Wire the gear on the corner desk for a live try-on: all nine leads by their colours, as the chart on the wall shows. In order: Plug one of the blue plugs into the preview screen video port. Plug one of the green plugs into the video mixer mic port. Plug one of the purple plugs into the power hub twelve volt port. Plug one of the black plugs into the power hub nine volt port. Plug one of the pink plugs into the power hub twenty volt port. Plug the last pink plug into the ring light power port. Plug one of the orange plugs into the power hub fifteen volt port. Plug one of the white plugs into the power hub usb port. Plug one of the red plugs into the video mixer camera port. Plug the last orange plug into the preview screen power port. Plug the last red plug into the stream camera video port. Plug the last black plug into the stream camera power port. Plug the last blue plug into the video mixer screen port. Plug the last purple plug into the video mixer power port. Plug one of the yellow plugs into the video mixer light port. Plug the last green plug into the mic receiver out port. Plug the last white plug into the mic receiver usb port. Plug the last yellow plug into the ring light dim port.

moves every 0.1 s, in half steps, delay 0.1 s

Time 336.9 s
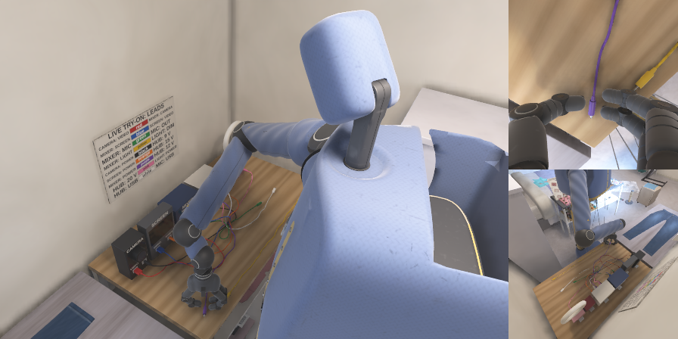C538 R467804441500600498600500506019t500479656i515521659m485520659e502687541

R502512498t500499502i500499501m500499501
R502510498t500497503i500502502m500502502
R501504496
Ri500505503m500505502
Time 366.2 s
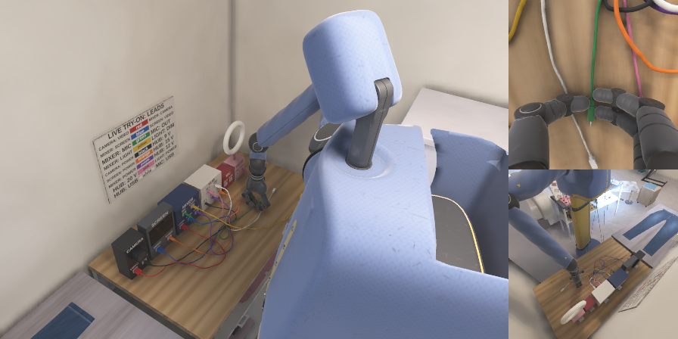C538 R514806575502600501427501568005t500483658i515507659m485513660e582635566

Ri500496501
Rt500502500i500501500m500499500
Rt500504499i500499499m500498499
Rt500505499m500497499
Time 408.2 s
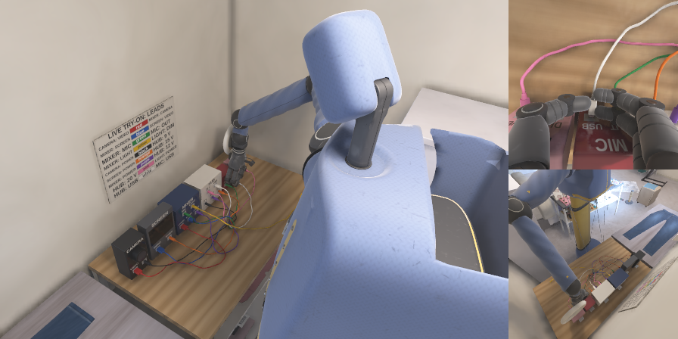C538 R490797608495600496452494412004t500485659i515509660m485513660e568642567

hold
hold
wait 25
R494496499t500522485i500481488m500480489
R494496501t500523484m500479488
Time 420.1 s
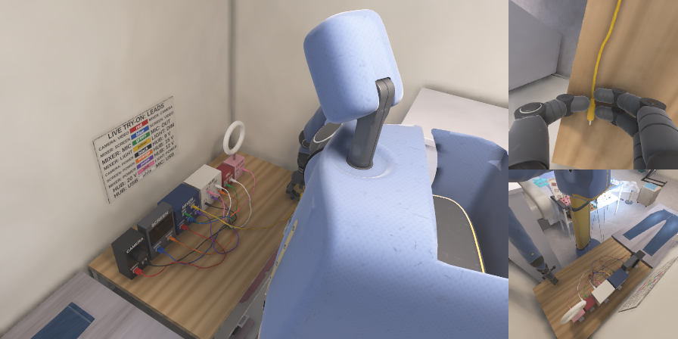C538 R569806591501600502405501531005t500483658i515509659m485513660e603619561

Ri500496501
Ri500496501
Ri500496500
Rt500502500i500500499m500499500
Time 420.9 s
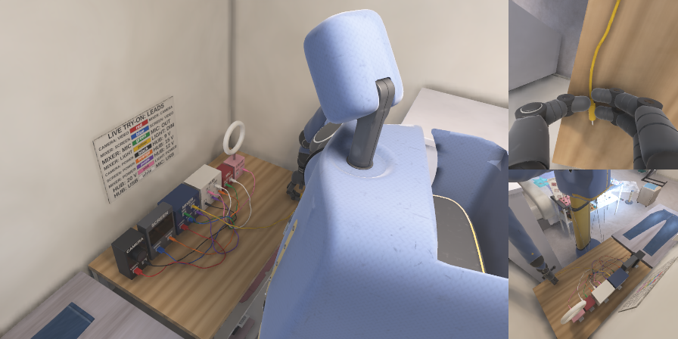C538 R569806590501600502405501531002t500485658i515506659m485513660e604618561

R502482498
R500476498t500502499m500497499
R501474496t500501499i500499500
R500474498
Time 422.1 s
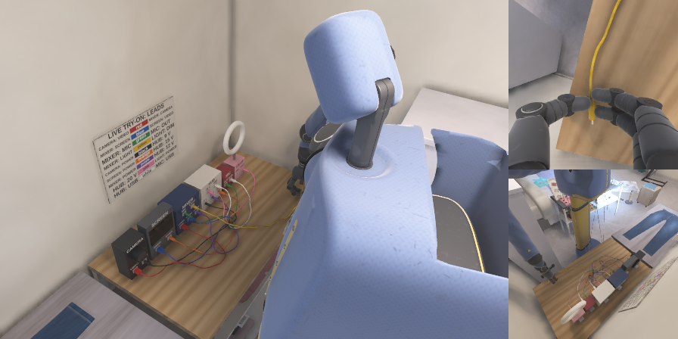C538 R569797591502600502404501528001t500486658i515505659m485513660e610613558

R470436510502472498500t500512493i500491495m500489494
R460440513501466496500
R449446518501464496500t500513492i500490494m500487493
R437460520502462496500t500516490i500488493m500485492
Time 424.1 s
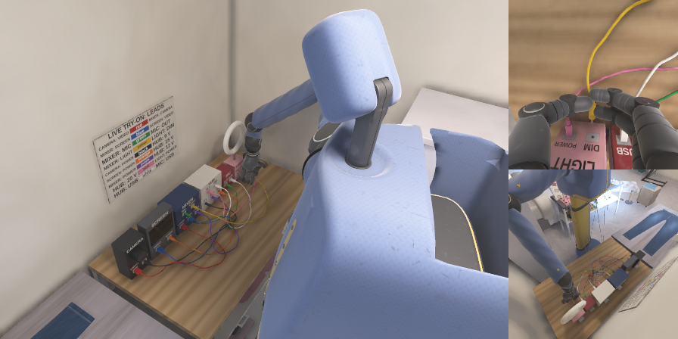C538 R507798615500599514444511418000t500487658i515503660m485512661e579637566

R487500504t500519487i500485490m500482490
R494496501502498502500t500515490i500488492m500485492
R500496500t500512492i500490494m500488493
Rt500511493i500491495m500489494
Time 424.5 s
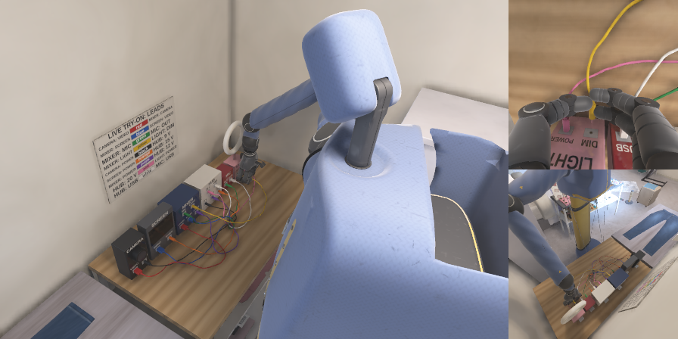C538 R505798616499599514445511417000t500487659i515503660m485512661e578638566

hold
hold
hold
R492492503502502500500
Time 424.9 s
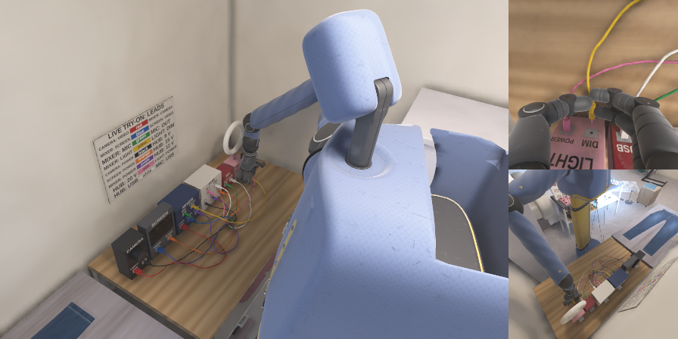C538 R505798616499599514445511417000t500487659i515503660m485512661e578638566

R483490508
R481492508
R485496506
R492498503
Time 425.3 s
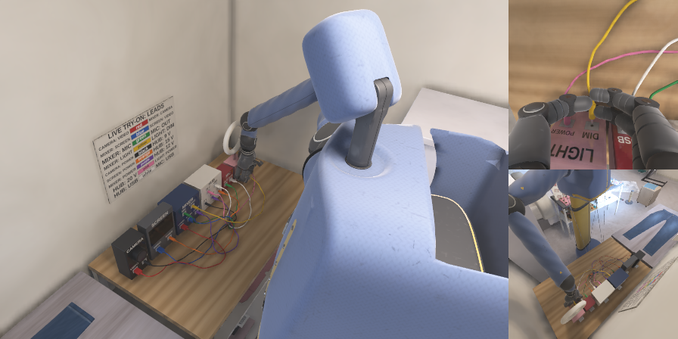C538 R501797618499599515444512418000t500487659i515504660m485512661e575639566

R494500501
Re482506502
R496498499
R494496501
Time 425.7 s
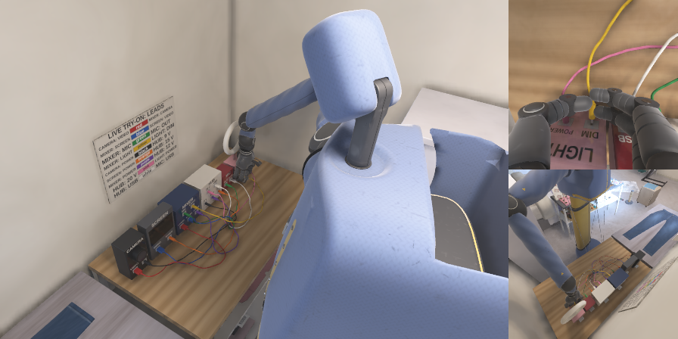C538 R500798619499599515444512418000t500487659i515504660m485512661e574640567

R496498501
R494496501t500514491i500489493m500487493
R492494503t500516490i500487492m500485492
R489496505t500518487i500486490m500483490
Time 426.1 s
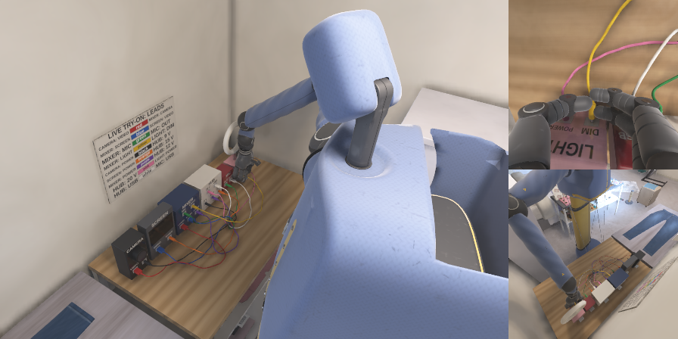C538 R499798620499599515444512418000t500487659i515504660m485512661e573640567

R489496505t500521486i500484489m500481489
R489496505t500522484i500482488m500480488
R487496506t500523483i500482487m500479487
R485496506
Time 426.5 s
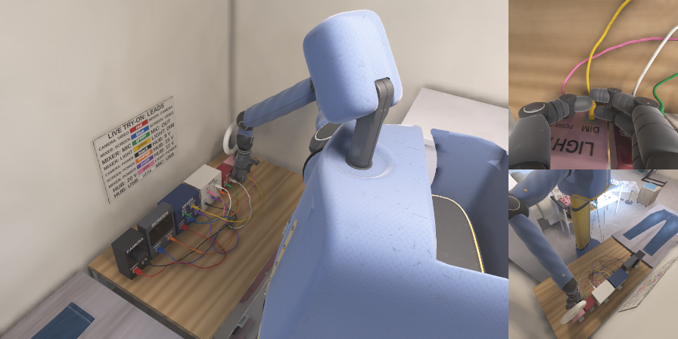C538 R498798620499599515444512418000t500487659i515503660m485512661e572641567

R483496508t500523483
R487496504
Rm500478487
hold
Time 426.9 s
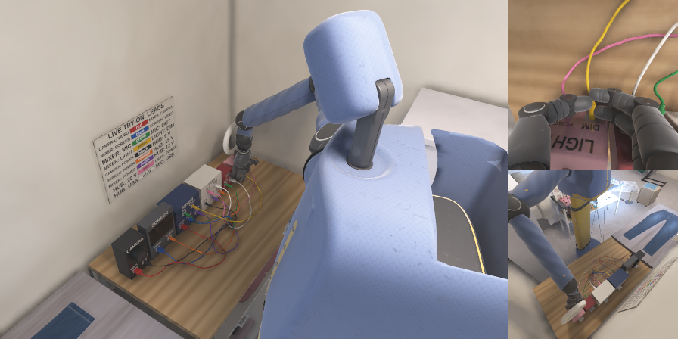C538 R497798621499599515445512418000t500487659i515503660m485512661e571641567

hold
R492496501t500520485i500485489m500481489
R496496498t500507493i500500495m500494495
R498496498t500491500i500517499m500509499
R501494496t500485500i500523500m500515499
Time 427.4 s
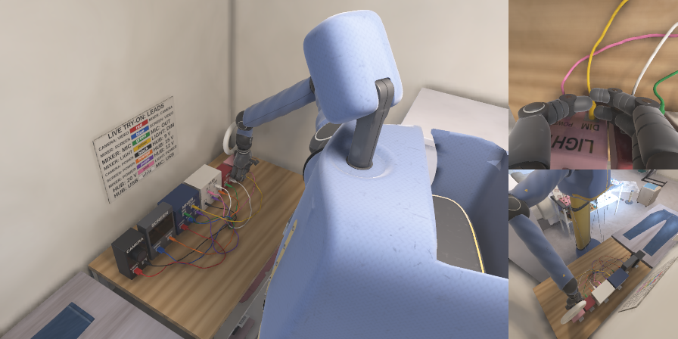C538 R497798621499599515444512418001t500486658i515507658m485513659e571641567

R506478489500500502500t500483501i500523501m500516500
R517464478501500504500t500489501i500513501m500517502
R539456465505500509500t500497500i500504500m500514502
R555452453504498513500m500502501
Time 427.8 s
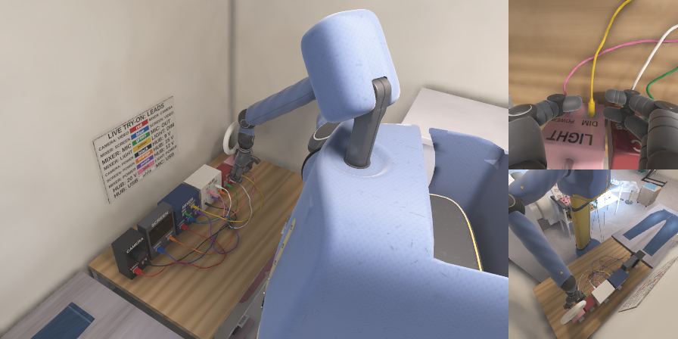C538 R500793617496599516444511418036t500470659i515528660m485530660e580635566

R552438440506498515500m500497501
R537424432506498517500t500501500m500495500
R526416427506498519500
R516414425505496521500
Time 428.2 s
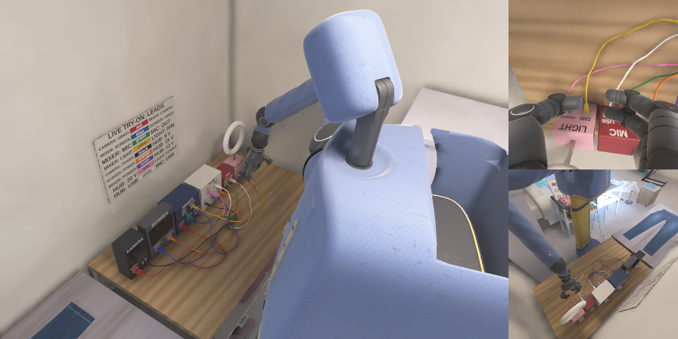C538 R508780606486597521444509418033t500472659i515527660m485527660e595623564

R502416424505496521500e574444471
R492420420506496519500
R480426419506496519500
R472432418506496519500
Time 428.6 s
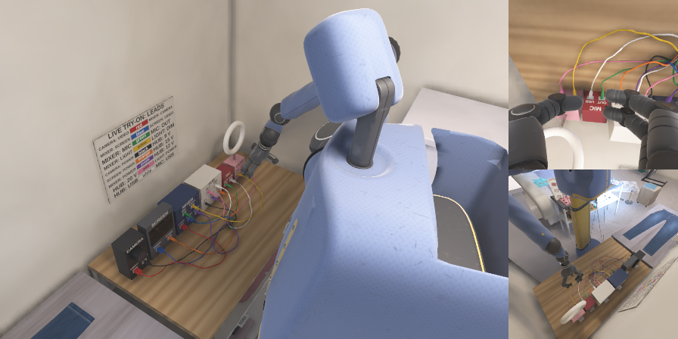C538 R507763589472593525445506417033t500472659i515527660m485527660e611609557

R462436416505496521500
R458440418506496519500
R459446424506496517500
R462454433504496517500
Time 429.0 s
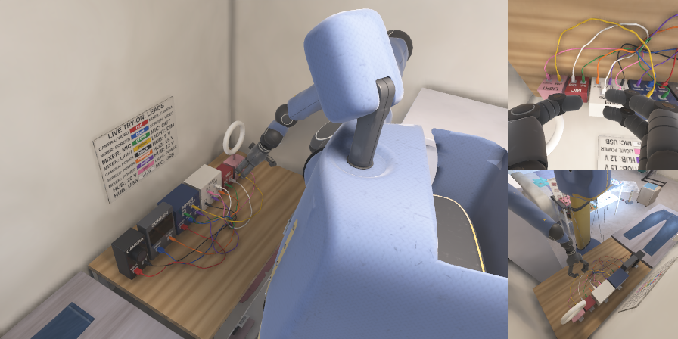C538 R499749573459587529446503416033t500472659i515527660m485527660e618603553

R472464448502496512500e511498493
R481474463e506504497
R489482476e504504499
R494488485500500502500
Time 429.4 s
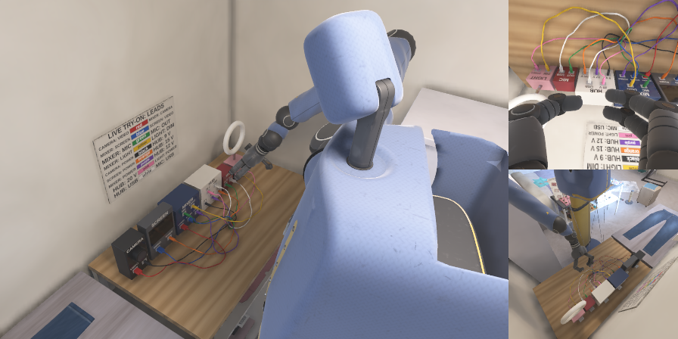C538 R493743563453583530448501415033t500472659i515527660m485527660e620602552

R497492494
hold
hold
hold
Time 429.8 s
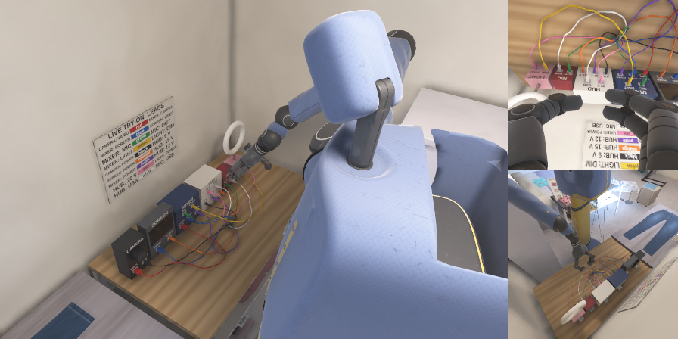C538 R492742562453583530448500415033t500472659i515527660m485527660e620603552

hold
hold
hold
hold
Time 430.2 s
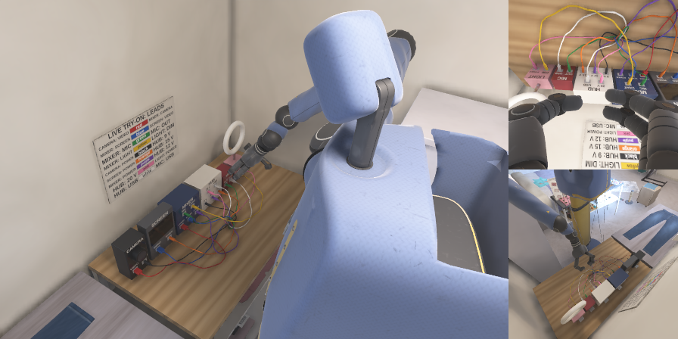C538 R492742562453583529448500415033t500472659i515527660m485527660e620603552

hold
hold
hold
hold
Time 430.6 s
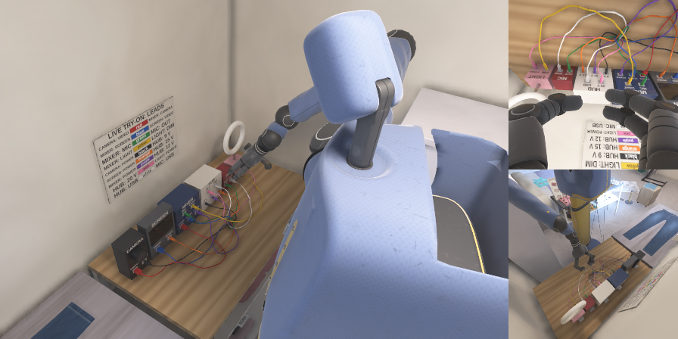C538 R492742562453583529448500415033t500472659i515527660m485527660e620603552

done
